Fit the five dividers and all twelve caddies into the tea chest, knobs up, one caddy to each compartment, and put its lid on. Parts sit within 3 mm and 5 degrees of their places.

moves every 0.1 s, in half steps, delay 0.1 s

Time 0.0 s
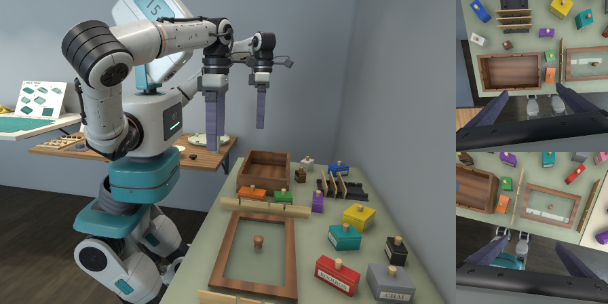C519 R494556429500600500489500401128e448503370 L530558493500600500489500401128e496503559

hold
R500494500 L500494500
R500482500e500482500 L500482500e500482500
R500466500e500464500 L500466500e500464500
R500454500e500456500 L500454500e500456500
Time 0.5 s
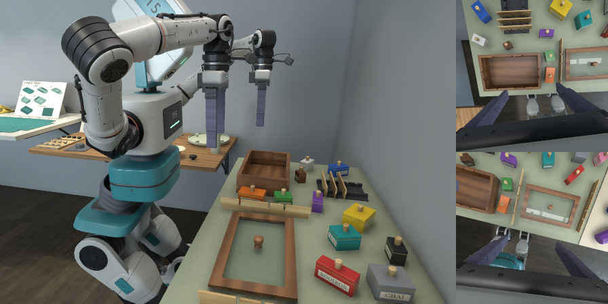C519 R494553429500600500489500401128e448502370 L530555493500600500489500401128e496502558

R500450500e499456502 L500450500e498456499
R500452500e499458502 L500452500e498458499
R500458500e500460500 L500458500e500460500
R500462500e501460498 L500462500e502460501
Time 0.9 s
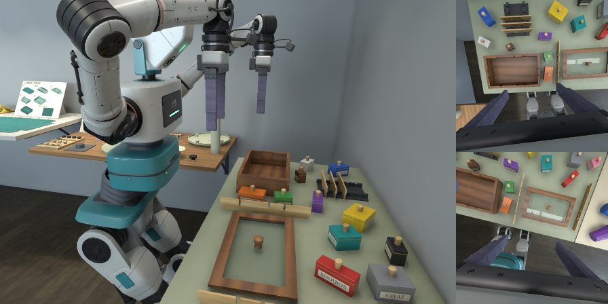C519 R494543429500600500489500401128e448492371 L530544493500600500489500401128e495492558

R500472500e502462496 L500472500e503462504
R500488500e499478497 L500486500e501476503
hold
hold
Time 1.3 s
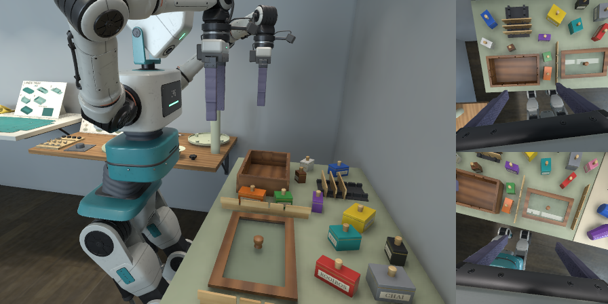C519 R493538429500600500489500401128e448484370 L530539493500600500489500401128e496484559

hold
hold
L500500500
B500500508
B500500523
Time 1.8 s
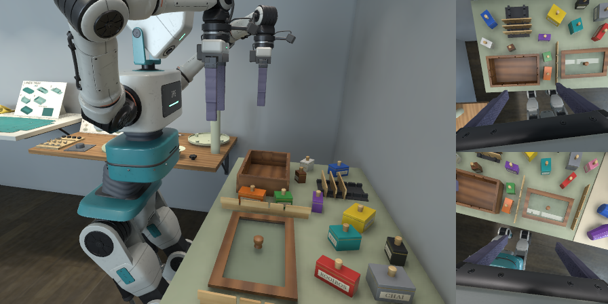C519 R494538429500600500489500401128e448485370 L530539493500600500489500401128e496484559

L501500503 B500500540
R501498503 B500500554
B500500562
R501500503 L499500502 B500500565
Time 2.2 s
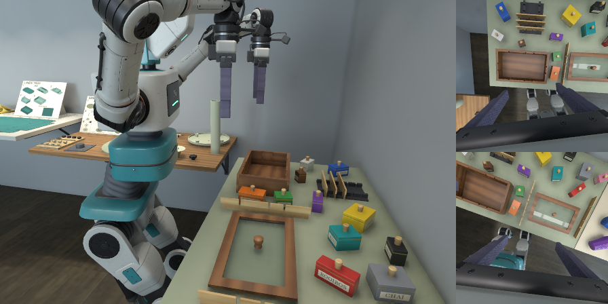C519 R501538439500600500502500400128e461484374 L528539508500600500502500400128e487484567

B500500562
R500500500 B500500555
B500500543
B500500527
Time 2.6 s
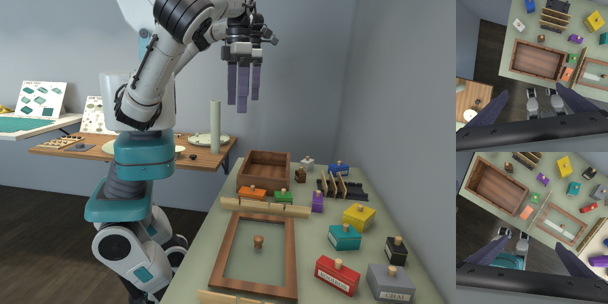C519 R508538455500600500520500402128e481484384 L522539527500600500520500402128e470484578

R499500497
L502500496
hold
hold
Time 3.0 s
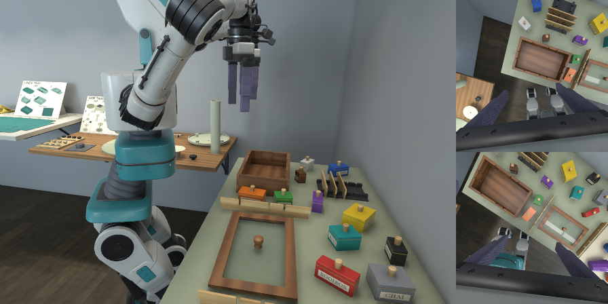C519 R508538457500600500523500403128e486484387 L521539530500600500523500403128e466484580

R500500500
hold
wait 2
L498500504
L490506518
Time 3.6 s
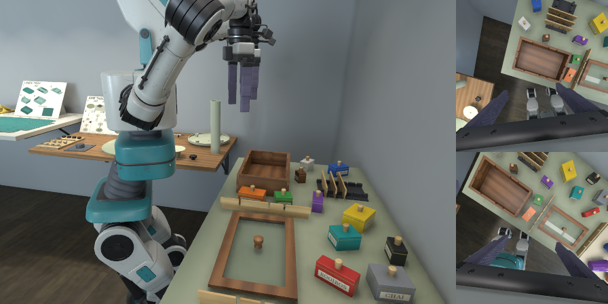C519 R508538457500600500523500403128e486485387 L521539530500600500523500403128e466484580

L481510535
L468516553
L459522571
L452526583e444520572
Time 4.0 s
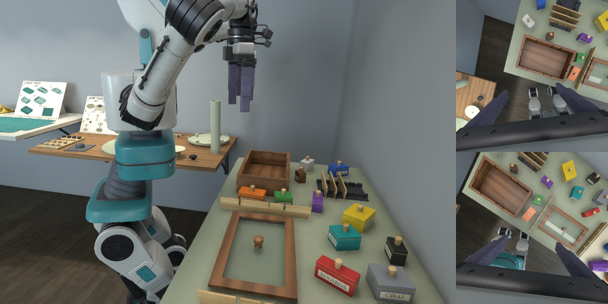C519 R509538457500600500523500403128e486485387 L517542537500600500523500403128e462486588

L449528588e435524572
L445528591e434534571
L447528592e432540565
L447528592e430546560
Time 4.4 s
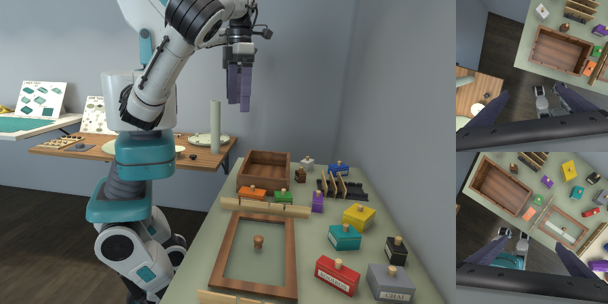C519 R508538457500600500523500403128e486485387 L505548556501600500523499403128e448492604

L448528590e432550554
L453524581e437548543
L459520571e446544532
L468516553e459534521
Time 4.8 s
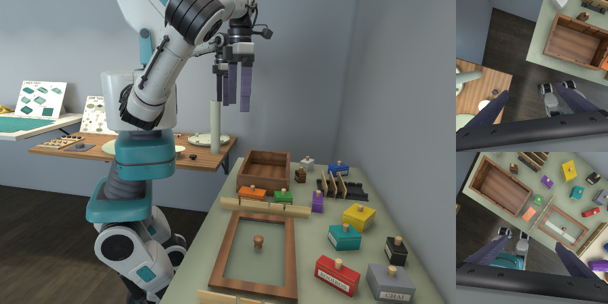C519 R508538457500600500523500403128e486484387 L494554575501600499523499403128e432503616

L480510537
L489506519
hold
hold
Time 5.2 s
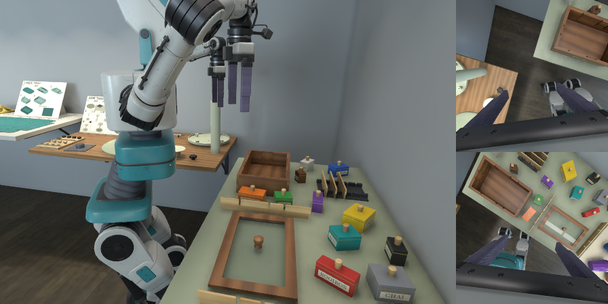C519 R508538457500600500523500403128e486485387 L489556584500600500523500403128e426509620

hold
hold
R502502501500496500500
R504504500500490500500
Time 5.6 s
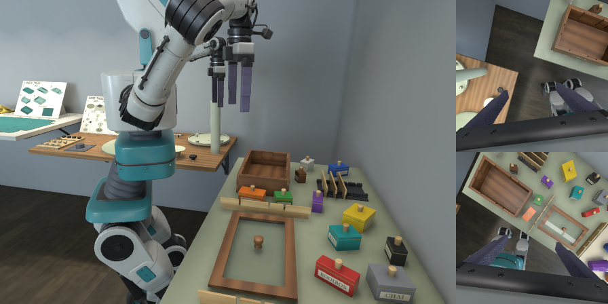C519 R509538457500600500523500403128e486485387 L489557584500600500523500403128e426509620

R507508499500484500500
R507512499500476500500
R510516499499468502500
R513518501499462502500
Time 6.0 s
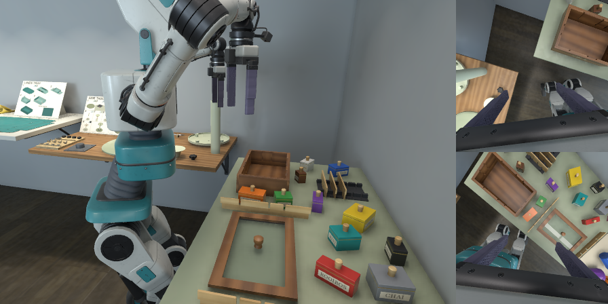C519 R510540457500600500538500408128e488486387 L489557584500600500523500403128e426509620

R516520500500458500500
R517524498500452500500
R519526499500446500500
R521528500500442500500
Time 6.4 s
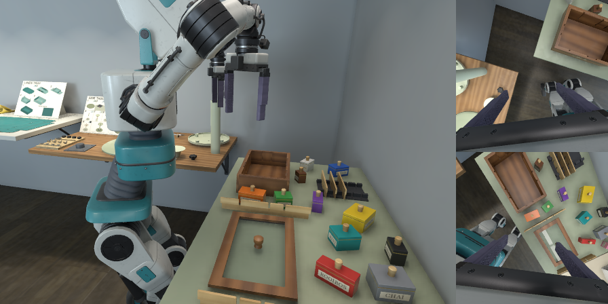C519 R514545457499600499567500426128e492491387 L489557584500600500523500403128e426509620

R522532498500440500500
R522534498502436501500e528540495
R522536498502434501500e528542495
R523538496500432500500e523540495
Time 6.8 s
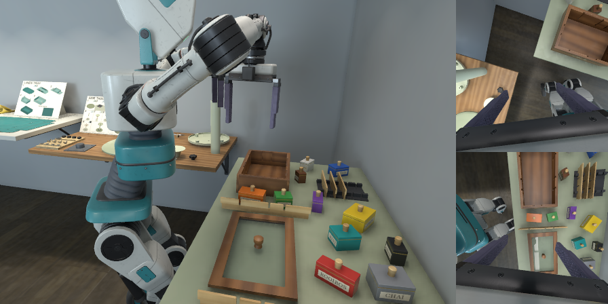C519 R518552457499600500594501466128e498498386 L489556584500600500523500403128e426509620

R521538495501432498500e521542495
R521538495503432499500e519544495
R521538495503432499500e516542495
R520538493501432498500e515542494
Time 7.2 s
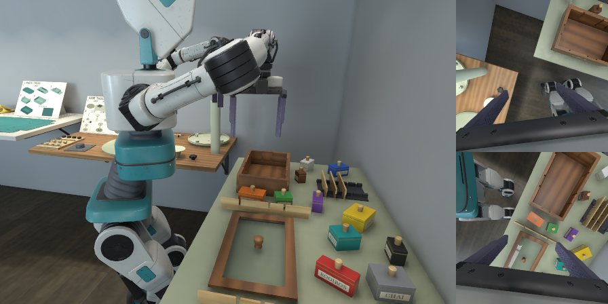C519 R523560456499600500598501518128e503507385 L489557584500600500523500403128e426509620

R518538492501434498500e511542492
R518538492500438500500e510540494
R518538492500440500500e507536495
R516534491501444498500e504534493
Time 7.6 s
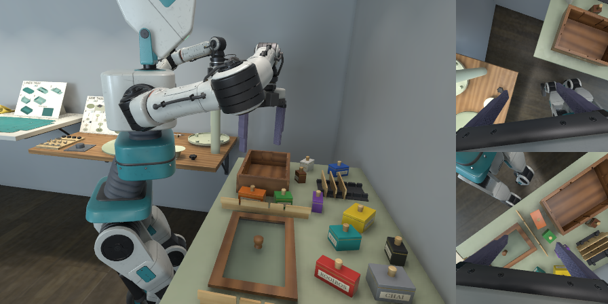C519 R527569454499600500578501562128e506516384 L489557584500600500523500403128e426509620

R512532491501448498500e504538493
R510530490501452498500e500532491
R510528490501458498500e499528493
R509524491500462500500e500522496
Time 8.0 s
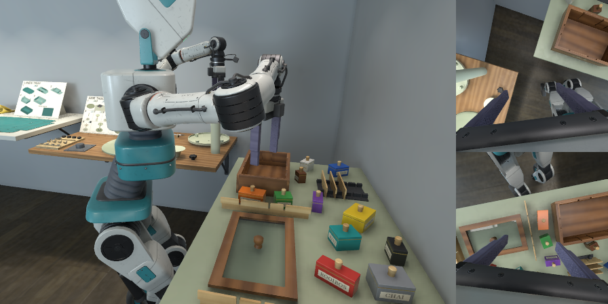C519 R530576452500600501548500587128e506524382 L489557584500600500523500403128e426509620

R507522492498468499500e500522496
R507518492498474499500e501520498
R504512493500480500500
R503508495500486500500
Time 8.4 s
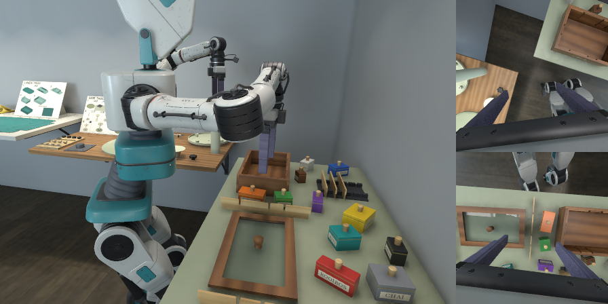C519 R532581450499600500527500596128e506529382 L489557584500600500523500403128e426509620

R503506499501492498500
R502504501500496500500
R500500500
hold
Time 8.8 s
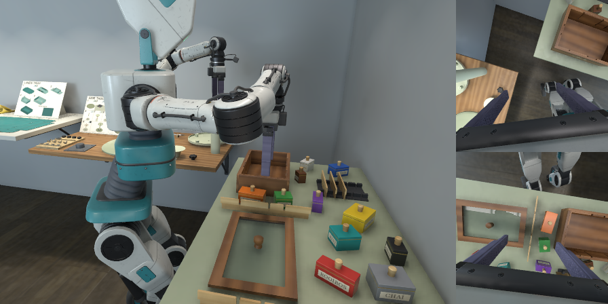C519 R532582450500600500521500598128e506530381 L489557584500600500523500403128e426509620

hold
R500522500500500500460
R500546500500500500460
R498564499500500500460
R498570499
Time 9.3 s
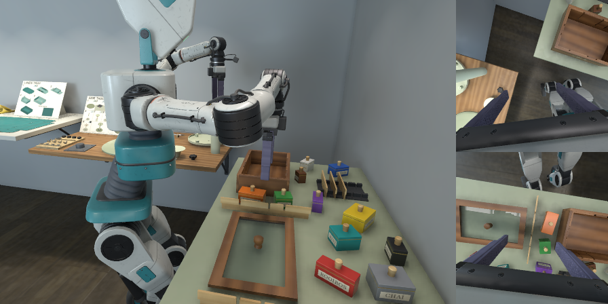C519 R532586450500600500521500598128e506532381 L489557584500600500523500403128e426509620

R499562502501500498460
R500546500501500498460
R500524500500500500460
R500506500500500500471
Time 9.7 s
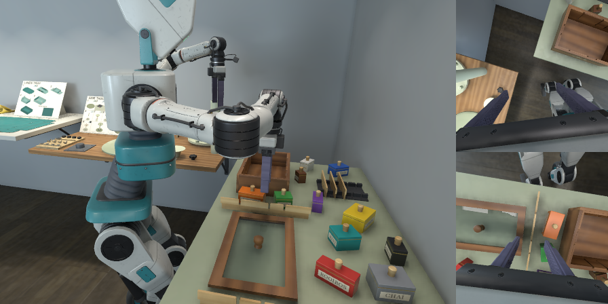C519 R532600450500600500521500598055e505537380 L489557584500600500523500403128e426509620

hold
R500500500
R500504500
R499520502
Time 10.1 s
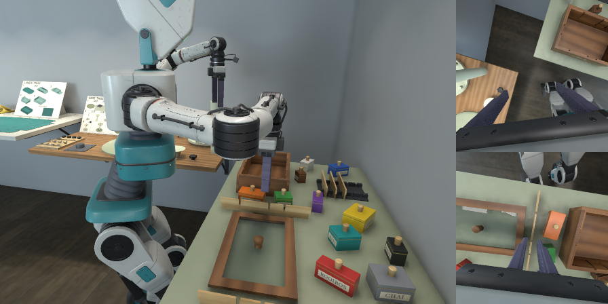C519 R532601450500600500521500598026e505537380 L489557584500600500523500403128e426509620

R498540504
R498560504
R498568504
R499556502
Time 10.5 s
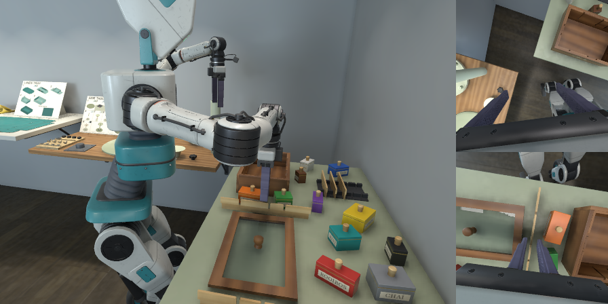C519 R531611451500600500521500598026e505541380 L489557584500600500523500403128e426509620

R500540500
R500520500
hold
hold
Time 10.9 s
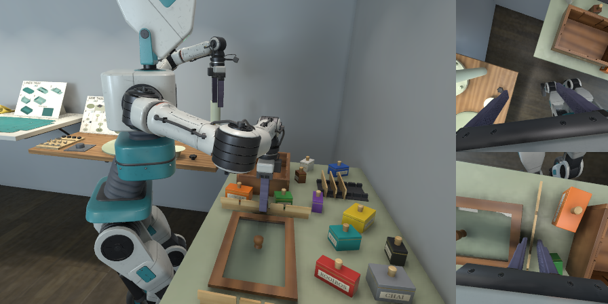C519 R531618451500600500521500598026e505545380 L489557584500600500523500403128e426509620

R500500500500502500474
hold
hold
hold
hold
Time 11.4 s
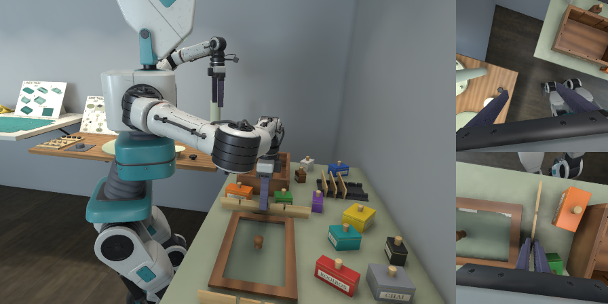C519 R531618451500600500522500598005e505545380 L489557584500600500523500403128e426509620

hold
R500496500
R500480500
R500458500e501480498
